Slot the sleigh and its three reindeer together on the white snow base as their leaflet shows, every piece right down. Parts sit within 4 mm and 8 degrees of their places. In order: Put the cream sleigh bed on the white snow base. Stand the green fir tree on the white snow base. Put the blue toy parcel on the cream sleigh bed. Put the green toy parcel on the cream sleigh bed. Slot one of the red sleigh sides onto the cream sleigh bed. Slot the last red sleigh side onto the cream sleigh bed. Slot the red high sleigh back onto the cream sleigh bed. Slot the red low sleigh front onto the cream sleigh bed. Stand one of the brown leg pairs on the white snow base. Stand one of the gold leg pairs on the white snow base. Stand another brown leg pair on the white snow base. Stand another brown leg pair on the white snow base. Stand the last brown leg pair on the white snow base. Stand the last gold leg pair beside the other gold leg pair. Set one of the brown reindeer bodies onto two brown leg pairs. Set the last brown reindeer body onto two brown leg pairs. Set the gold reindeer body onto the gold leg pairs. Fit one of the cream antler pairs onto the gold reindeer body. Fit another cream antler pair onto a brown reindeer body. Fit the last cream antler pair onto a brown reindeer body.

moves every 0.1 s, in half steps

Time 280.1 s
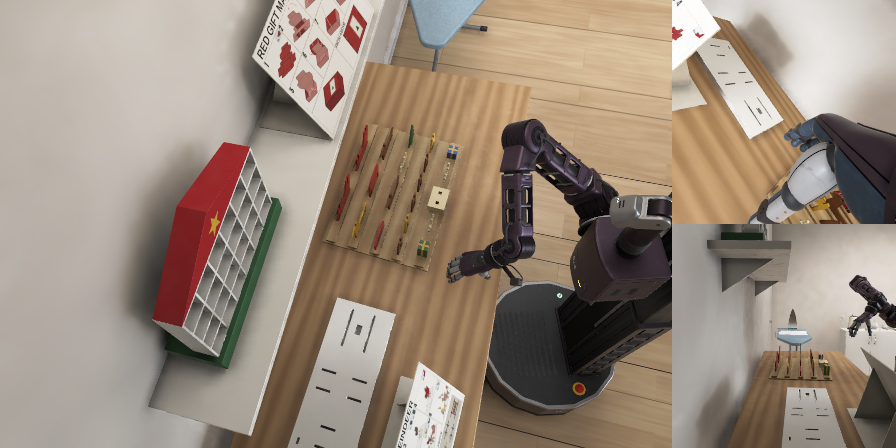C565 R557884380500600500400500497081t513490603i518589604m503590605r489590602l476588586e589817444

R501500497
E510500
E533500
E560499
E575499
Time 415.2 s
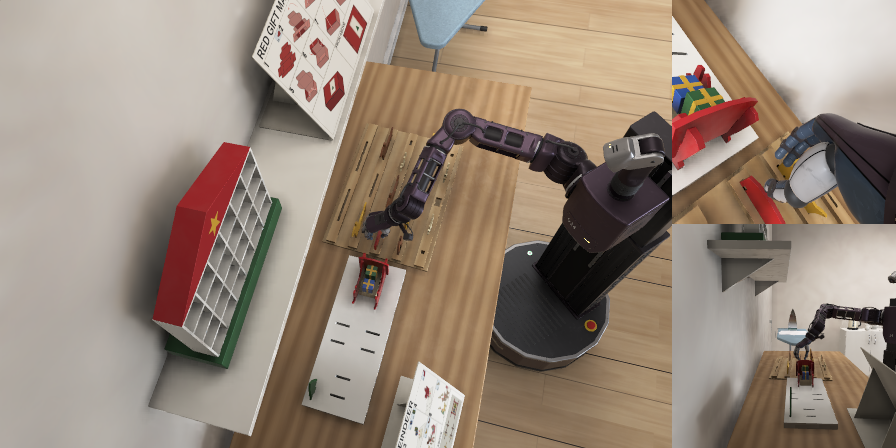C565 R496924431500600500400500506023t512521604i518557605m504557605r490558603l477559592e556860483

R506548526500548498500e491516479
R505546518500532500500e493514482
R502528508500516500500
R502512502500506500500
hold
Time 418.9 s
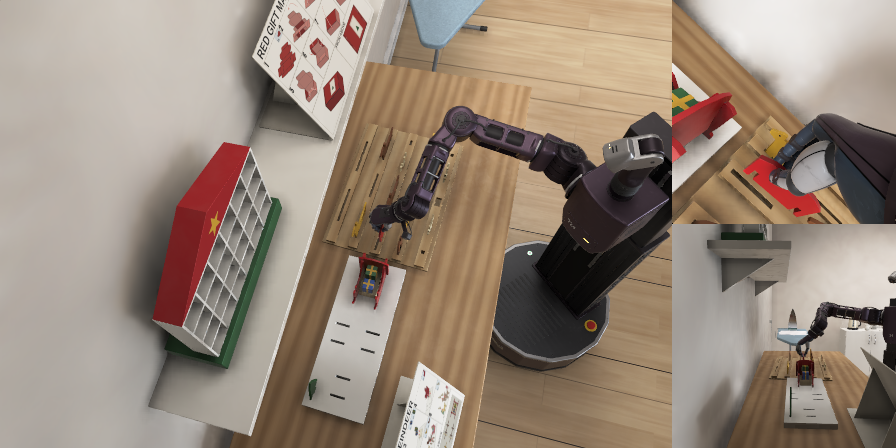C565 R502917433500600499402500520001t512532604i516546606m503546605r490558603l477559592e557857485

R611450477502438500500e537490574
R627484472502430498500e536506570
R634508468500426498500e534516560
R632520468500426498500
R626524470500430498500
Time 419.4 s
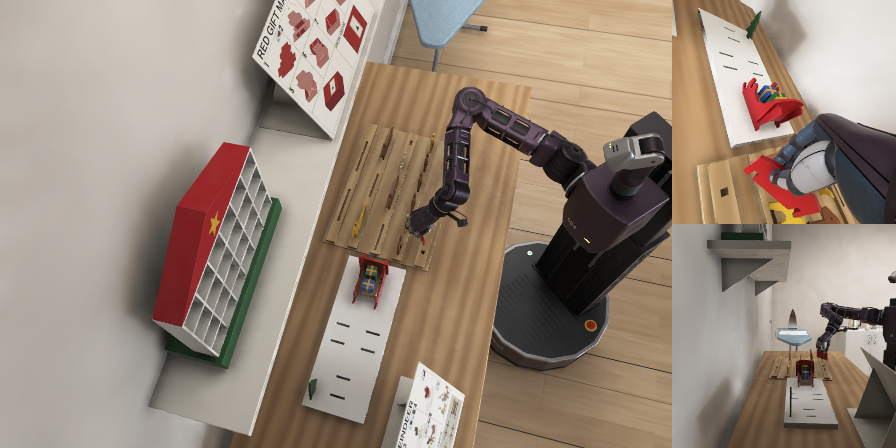C565 R533915426500600501408500460001t512532604i516546606m503546605r490558603l477559592e566858501

R615526473500436498500
R591522478500450498500
R565520484500462498500
R537514490
R514506495500492498500
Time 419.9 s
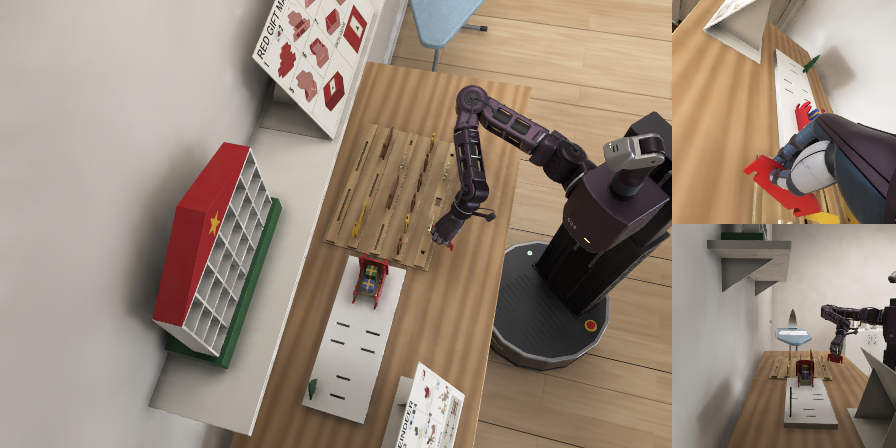C565 R550920423500600500426500432001t512532604i516546606m503546605r490558603l477559592e568862505

hold
R502500498
R502500498
B501502498
B504508494
B508517487
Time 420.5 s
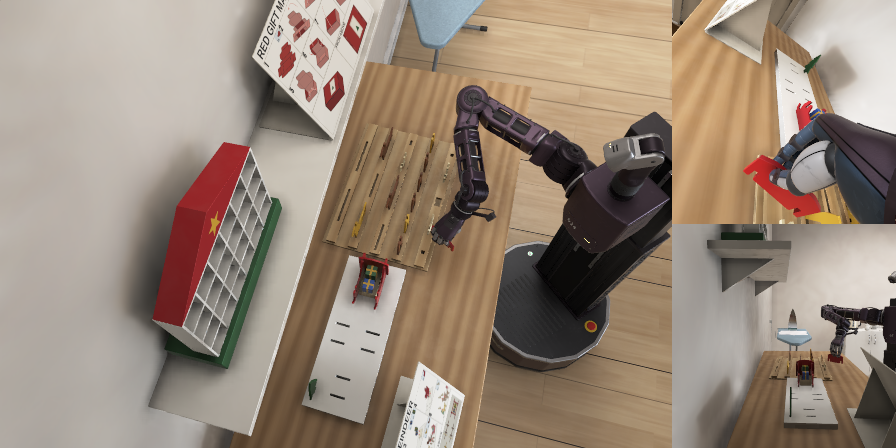C565 R550920423501600500426501432001t512532604i516546606m503546605r490558603l477559592e569862504

B512526479
B516534472
B519541466
B523548461
B527554456
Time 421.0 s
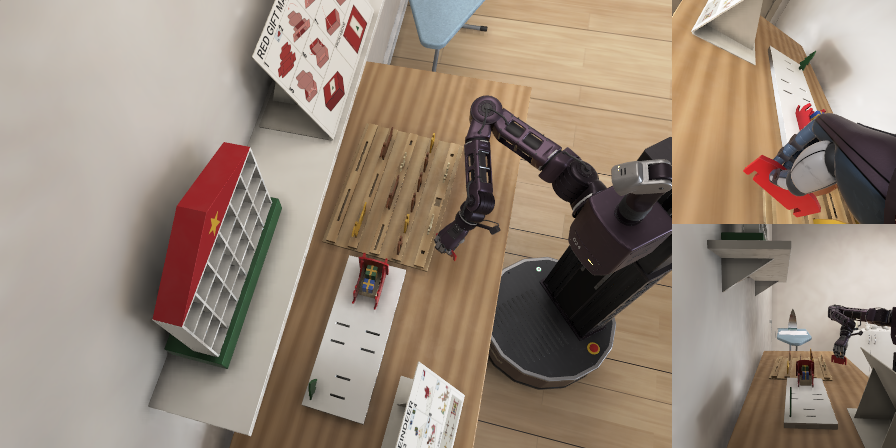C565 R552920414501600500420501441001t512532604i516546606m503546605r490558603l477559592e579861493

B529558453
B530561450
B531564448
B532564448
B531563449
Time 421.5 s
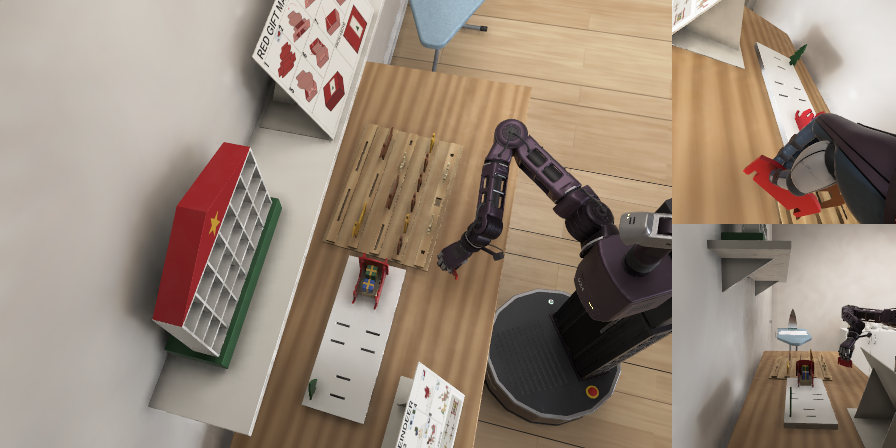C565 R552920398501600500410501456001t512532604i516546606m503546605r490558603l477559592e593862472

B530560450
B529558452
B527554455
B524549460
B520542466
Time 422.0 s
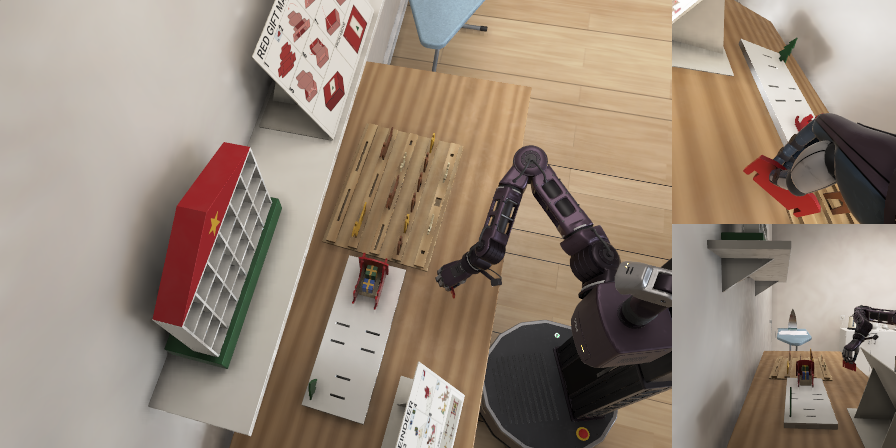C565 R549920385501600500404501472001t512532604i516546606m503546605r490558603l477559592e603862450

B516534473
B512525480
B508517486
B504508493
B502502498
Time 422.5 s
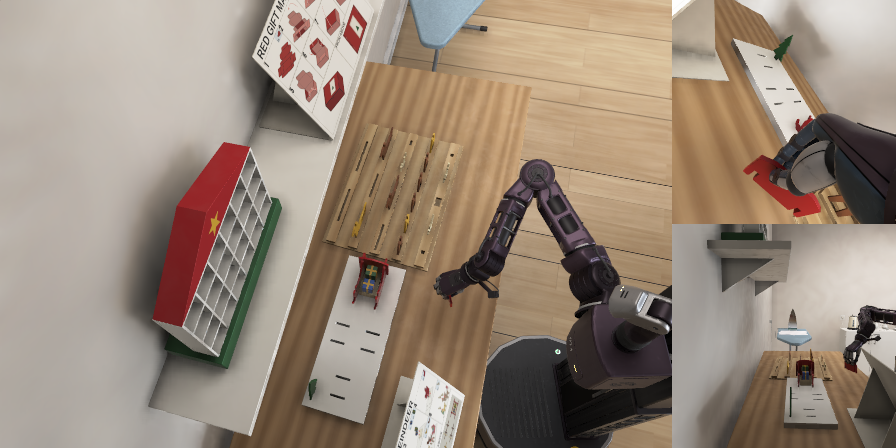C565 R548920379501600500402501479001t512532604i516546606m503546605r490558603l477559592e606862441

B503499500
B505498501
B505498501
hold
B501500500
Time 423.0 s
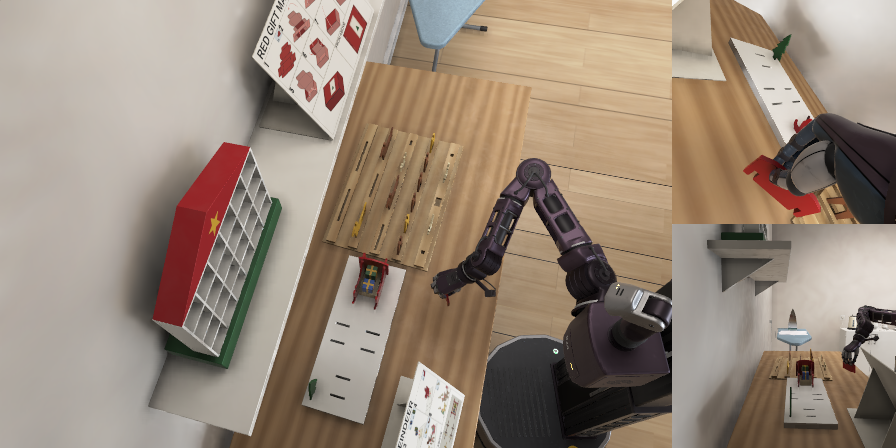C565 R546920380501600500402501478001t512532604i516546606m503546605r490558603l477559592e603862442

B501500499
B502500499
B503499500
B503499500
B504499500
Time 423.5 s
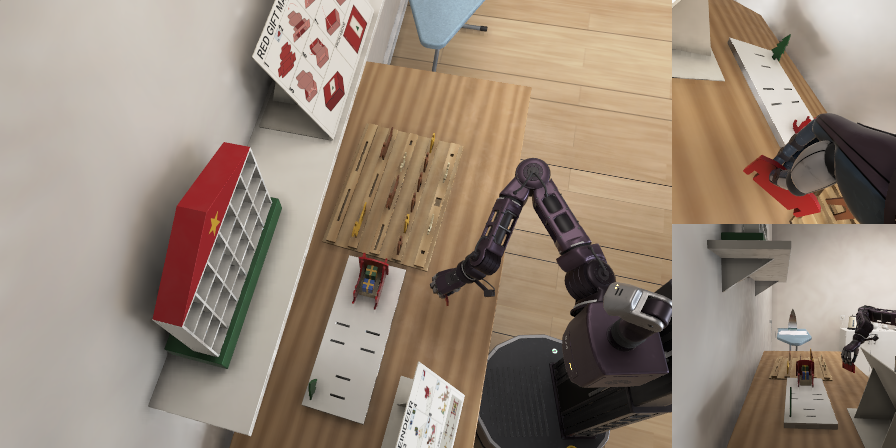C565 R545920381501600500402501479001t512532604i516546606m503546605r490558603l477559592e602862442

B504499500
B505499500
B505499500
B505498500
B505498500
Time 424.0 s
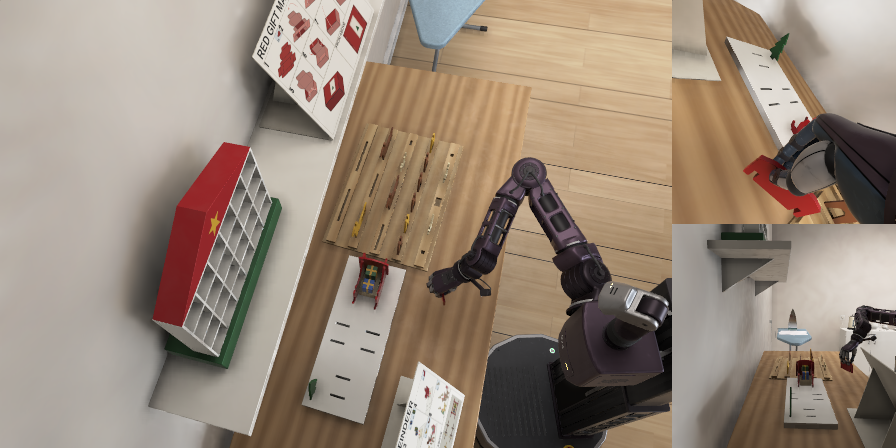C565 R542920381501600500402501479001t512532604i516546606m503546605r490558603l477559592e600862443

B505499500
B505499500
B505499500
B505499500
B504499500
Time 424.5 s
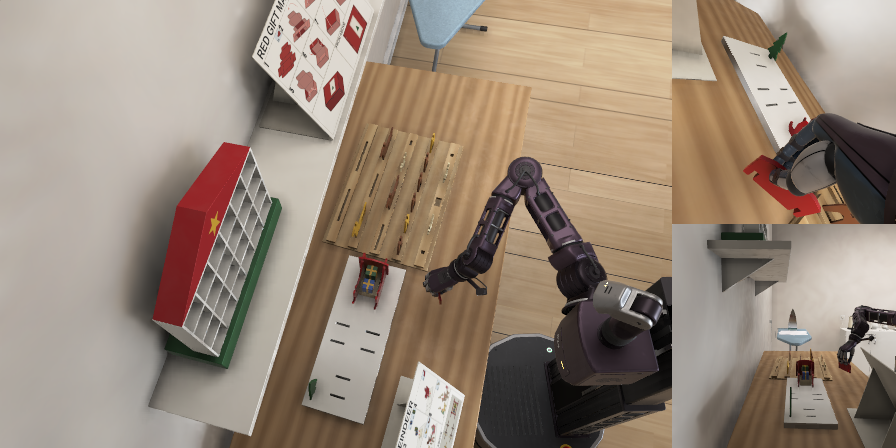C565 R540920382501600500402501479001t512532604i516546606m503546605r490558603l477559592e597862443

B503499500
B503499500
hold
B502499500
hold
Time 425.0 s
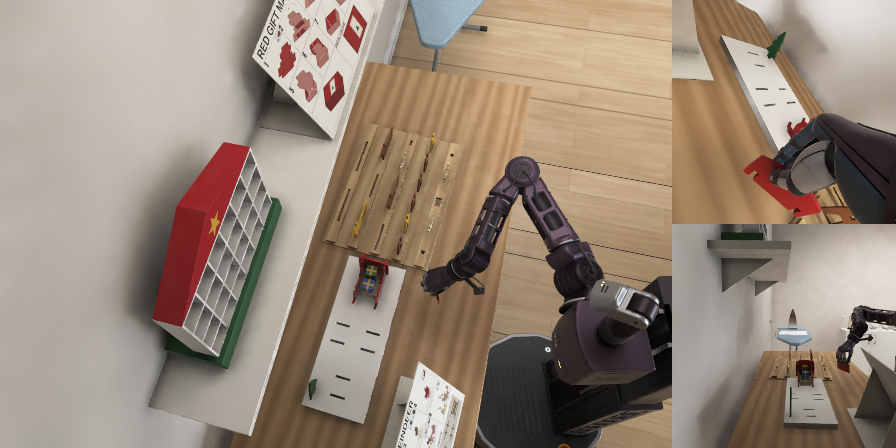C565 R538920382501600500402501479001t512532604i516546606m503546605r490558603l477559592e596862444

hold
hold
hold
R487484499500490500500
R468470500500478500500
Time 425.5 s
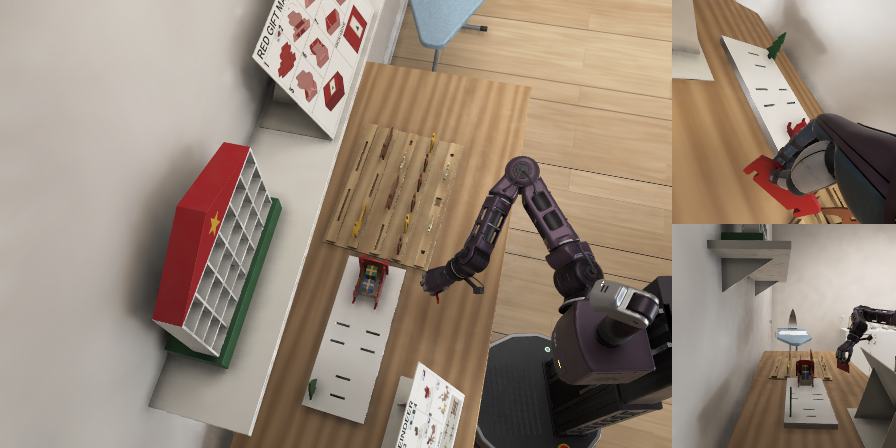C565 R538919382501600500403501476001t512532604i516546606m503546605r490558603l477559592e596861444

R441464502500462500500
R420466504502448499500
R404468505500436500500
R395470506501432502500
R392478505499430503500
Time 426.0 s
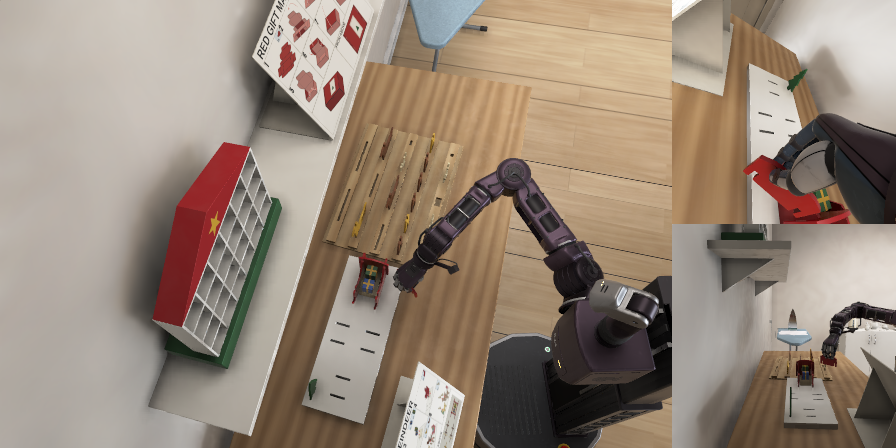C565 R517911384502600501424502436001t512532604i516547606m503546605r490558603l477559592e586856438

R391484504498428501500
R397500502498430501500
R409516501499438503500
R438534501499456503500
R471544500499478503500
